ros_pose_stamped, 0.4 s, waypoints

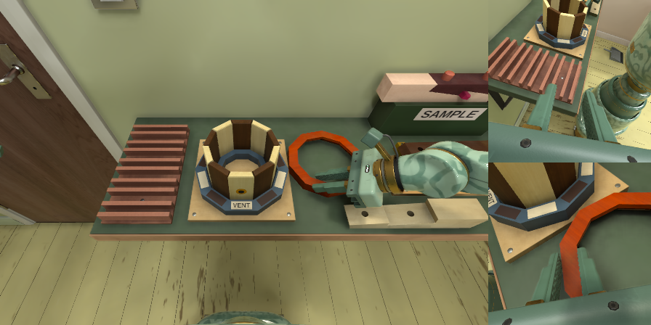R 414 -172 34, 28 69 -66, 92 -38 0, 21. L 353 391 198, 11 -83 -55, -99 -13 0, 34. Base. Head 0 54. Camera 152 0 471, 59 0 -81, 0 -100 0
right_pose: {position: {x: 0.4137, y: -0.1725, z: 0.0341}, orientation: {x: -0.758, y: -0.507, z: -0.341, w: 0.230}}
right_gripper: {position: 0.0214}
left_pose: {position: {x: 0.3531, y: 0.3910, z: 0.1984}, orientation: {x: 0.659, y: -0.581, z: 0.358, w: 0.315}}
left_gripper: {position: 0.0342}
base: {forward: 0.0000, left: 0.0000, turn_left: 0.000}
head: {pan: -0.002, tilt: 0.943}

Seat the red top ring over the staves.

right_pose: {position: {x: 0.4143, y: -0.1704, z: 0.0775}, orientation: {x: -0.757, y: -0.507, z: -0.341, w: 0.229}}
right_gripper: {position: 0.0000}
left_pose: {position: {x: 0.3532, y: 0.3913, z: 0.1983}, orientation: {x: 0.659, y: -0.581, z: 0.358, w: 0.316}}
head: {pan: -0.002, tilt: 0.941}
